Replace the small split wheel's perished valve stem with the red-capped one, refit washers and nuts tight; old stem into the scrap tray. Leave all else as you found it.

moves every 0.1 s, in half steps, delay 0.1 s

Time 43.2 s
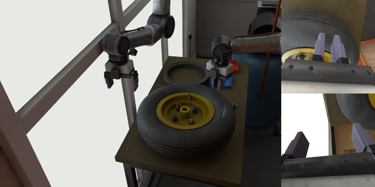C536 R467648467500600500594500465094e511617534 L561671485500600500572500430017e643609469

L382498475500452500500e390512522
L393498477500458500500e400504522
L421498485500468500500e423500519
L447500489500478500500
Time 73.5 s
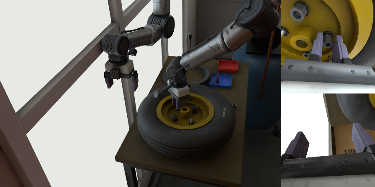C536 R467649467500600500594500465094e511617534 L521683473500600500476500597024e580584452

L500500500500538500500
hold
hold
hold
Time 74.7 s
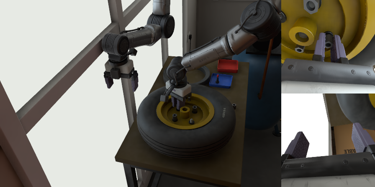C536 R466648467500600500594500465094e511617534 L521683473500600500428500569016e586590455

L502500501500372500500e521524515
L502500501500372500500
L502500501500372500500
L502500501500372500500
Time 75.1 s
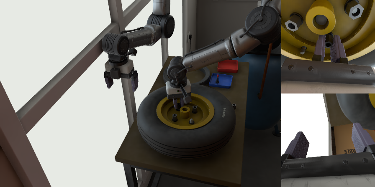C536 R466648467500600500594500465094e511617534 L521683473500600500401500486016e590595458

L502500501500372500500e519524524
L502500501500372500500
L502500501500372500500
L502500501500372500500
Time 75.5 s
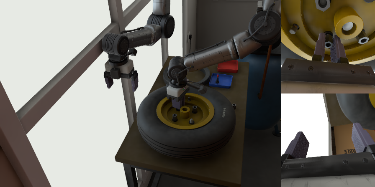C536 R466648467500600500594500465094e511617534 L521682473500600500449500414016e594600463

L502500501500372500500
L502500501500372500500e513522537
L502500501500372500500
L502500501500372500500
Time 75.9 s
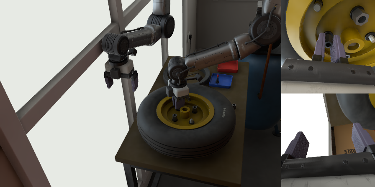C536 R466648467500600500594500465094e511617534 L521682473500600500536500407016e597605471

L502500501500372500500
L502500501500376500500e506516539
L502500501500378500500e502512531
L502500501500378500500
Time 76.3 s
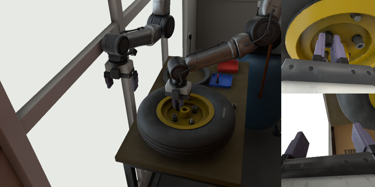C536 R466648467500600500594500465094e511617534 L521682473500600500595500469016e598609480

L502500501500378500500e500508531
L502500501500378500500e500504516
L502500501500380500500e502500501
L502500501500380500500e501500498
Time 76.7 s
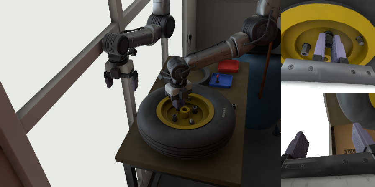C536 R466648467500600500594500465094e511617534 L521682473500600500585500553016e598611485

L502500501500380500500e502500501
L502500501500400500500e500500506
L502500501500446500500
L502500501500482500500
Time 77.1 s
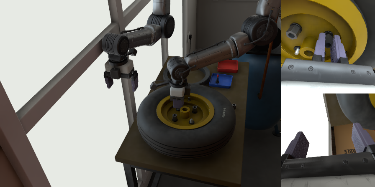C536 R466648467500600500594500465094e511617534 L521682473500600500521500598016e598611486

hold
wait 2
L503500500500502500510
L503500500500502500508
hold
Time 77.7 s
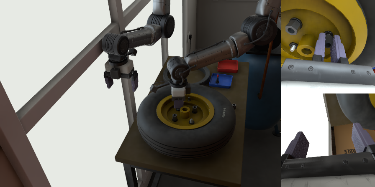C536 R466648467500600500594500465094e511617534 L521682473500600500513500599016e598611486

hold
L498500499500510500500
L496500499500550500500
L494498500500596500500e500490460
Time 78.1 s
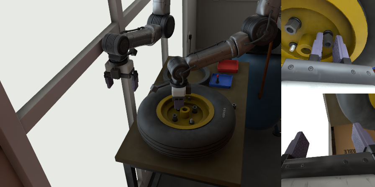C536 R467648467500600500594500465094e511617534 L521682473500600500515500599024e598611486

L496498502500622500500
L500500503500626500500
L502500504502626501500e498480453
L502500501502626501500
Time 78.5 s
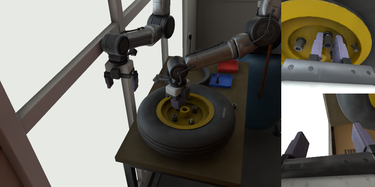C536 R467648467500600500594500465094e511618534 L521682473500600500579500561024e598609478

L503500497500626500500
L504500498500626500500e488478456
L501500498500626500500
L501498496500626500500
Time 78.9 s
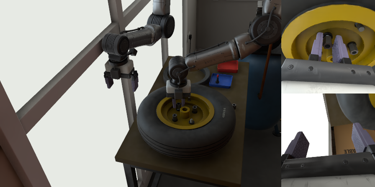C536 R467648467500600500594500465094e511617534 L521682474500600500597500476024e597604469

L498500499500626500500
L498500499500626500500e478470468
L496500499500626500500
L496498499500626500500
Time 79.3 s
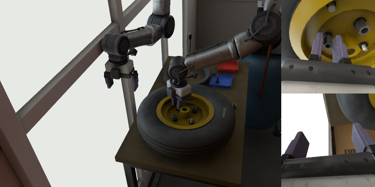C536 R467648467500600500594500465094e511617534 L521683473500600500542500409024e593599462

L497500503500626500500
L499500504500626500500e476472479
L499498502500626500500
L499498502500626500500
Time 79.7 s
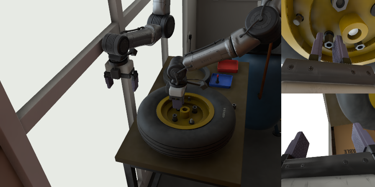C536 R467649467500600500594500465094e511617534 L521682473500600500455500411024e589593457

L503500503500626500500
L503500503500626500500e478474486
L503500500500626500500
L501500498500626500500
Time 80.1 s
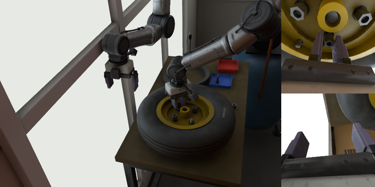C536 R467648467500600500594500465094e511617534 L521682474500600500402500480024e584588454

L501500498500622500500
L500498497500620500500e490488494
L500500497500620500500
L500500497500620500500e498498499
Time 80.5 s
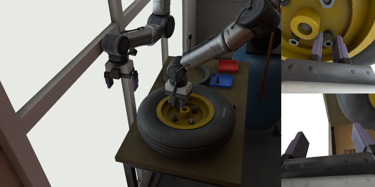C536 R466648467500600500594500465094e511617534 L521682473500600500422500562024e581584452

L498500499499622502500
L500500500500622500476
L500500500500586500500
L498500499500538500500
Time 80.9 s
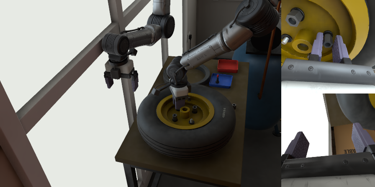C536 R467648467500600500594500465094e511617534 L521682473500600500496500600024e579583452

L500500500
hold
hold
L500500503500498500500
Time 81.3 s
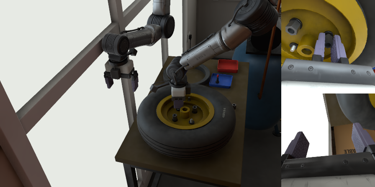C536 R467648467500600500594500465094e511617534 L521682473500600500513500599016e579582452

L500500503500462500500e522522505
L502500501500414500500
L502500501500384500500
L502500501500378500500
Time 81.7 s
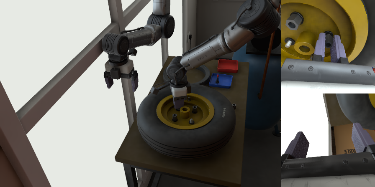C536 R467648467500600500594500465094e511617534 L521682473500600500486500599016e582585453

L500500500500376500500
L500500500500376500500
L500500500502376501500
L502500501502378501500e520522514
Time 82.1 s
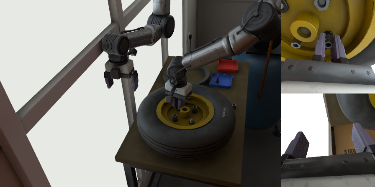C536 R467648467500600500594500465094e511617534 L521682473500600500415500553016e587591455

L502500501500378500500
L502500501500378500500
L502500501502378501500
L502500501502378501500
